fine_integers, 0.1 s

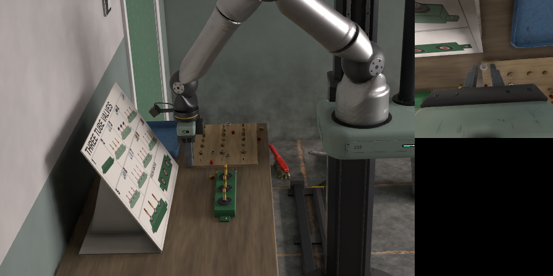R 105 -480 31, -1 0 -100, -100 -2 1, 28. Base. Camera 1824 -294 893, -90 -7 -42, -5 100 -6
10480,-48011,3074,22358,-22024,-65,2816,0,0,0

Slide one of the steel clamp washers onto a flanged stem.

10479,-48011,2074,22361,-22025,-63,2816,13,1,0
